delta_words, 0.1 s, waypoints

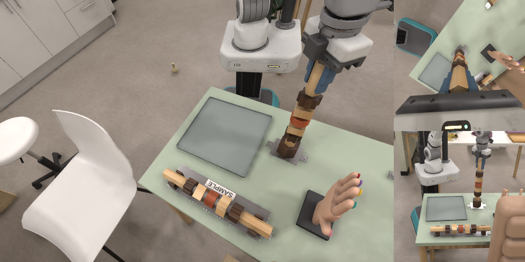R 210 347 344, 0 100 -1, 27 -1 -96, 29. Camera 656, -12 82 57, 99 14 0

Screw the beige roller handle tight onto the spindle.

R right 0 cw 44 tipright 1 close 29
